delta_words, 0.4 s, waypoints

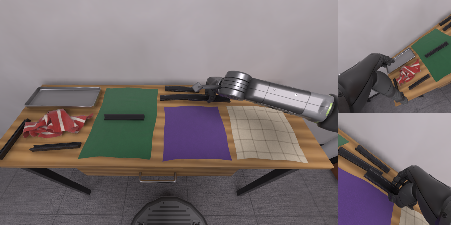R 170 470 447, 0 99 13, -1 -13 99, 19, tips 15 28 124, 21 63 125, 4 62 125, -13 61 121, -28 60 109. L -427 196 216, 0 100 0, 0 0 -100, 96, tips 15 12 123, 21 -106 124, 4 -106 125, -13 -107 122, -28 -104 102. Base. Head 0 50. Camera 1377, 0 79 61, 100 0 0

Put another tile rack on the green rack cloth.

R left 151 down 3 near 41 tipaway 3 ccw 3 close 15t500515496i499491498m500495498r500499500l501500500 L right 0 tipaway 0 B500500500
